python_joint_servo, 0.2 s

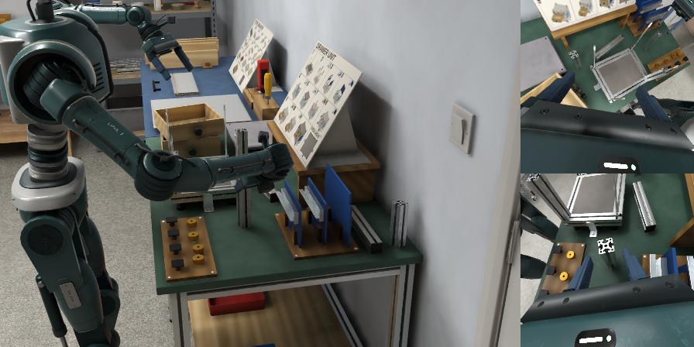R joints 51 38 -58 71 110 -79 -88, 488 -136 957, -20 74 -64, 96 27 1, 54. L joints 77 108 -73 135 107 -51 -16, 353 321 1153, 49 -42 -76, -64 -77 1, 110. Torso joints 506. Base. Camera 239 -1580 1641, 17 90 -41, 98 -20 -2
right.servo_j([0.882, 0.656, -1.012, 1.235, 1.925, -1.370, -1.531])
right.gripper.move(0.054)
left.servo_j([1.350, 1.888, -1.271, 2.356, 1.874, -0.899, -0.279])
left.gripper.move(0.110)
torso.move(0.506)
base.move(0.000, 0.000, 0.000)

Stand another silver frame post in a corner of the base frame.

right.servo_j([0.876, 0.651, -1.015, 1.237, 1.919, -1.360, -1.529])
